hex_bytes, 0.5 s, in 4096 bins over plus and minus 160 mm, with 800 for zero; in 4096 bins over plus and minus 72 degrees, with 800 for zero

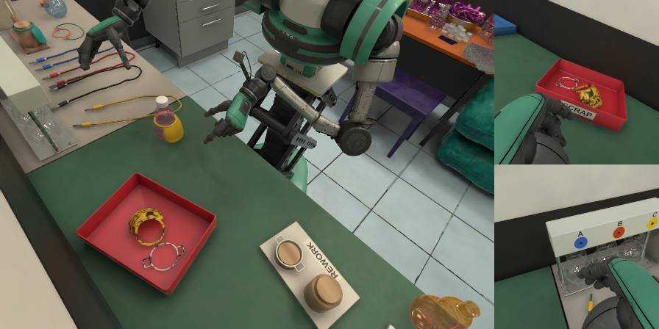R -359 482 688, 9 76 -64, -99 0 -14, 96, tips 15 -12 123, 21 106 124, 4 107 125, -12 107 122, -28 105 102. L -57 559 548, -79 61 -5, -7 0 100, 62, tips 15 6 124, 15 -99 125, 6 -44 75, -10 -40 66, -22 -40 60. Base. Camera 711, 8 80 60, 99 -10 0

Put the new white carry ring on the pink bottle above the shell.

80080080080080080000080080080080080080080080080080080080080080080056D3EC60C99E7D5693583800800800800800800800800800800800800800800800800800800
